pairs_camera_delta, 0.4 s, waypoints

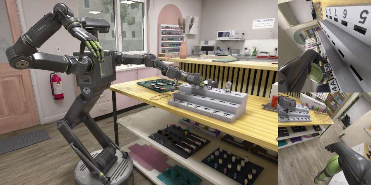R -215 -148 773, 2 96 28, 93 9 -36, 96, tips 15 -12 123, 21 106 124, 4 106 125, -13 107 122, -28 104 102. L 409 -49 1159, 69 22 69, -67 -18 72, 23, tips 15 -20 124, 15 -73 126, 7 -44 67, -10 -42 59, -21 -41 53. Base. Camera 421, -2 -96 -28

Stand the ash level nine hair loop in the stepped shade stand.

R: position x=+0 y=+0 z=+0 | L: position x=-11 y=-11 z=-5 rotation rx=-0.5 ry=-0.3 rz=+0.9 grip=+1 thumb thumb_x=+0 thumb_y=+1 thumb_z=+0 index index_x=+0 index_y=+0 index_z=+0 middle middle_x=+0 middle_y=+0 middle_z=+6 ring ring_x=+0 ring_y=+2 ring_z=+5 little little_x=+0 little_y=+1 little_z=+5 | base forward=+0 left=+0 turn_left=+0.0
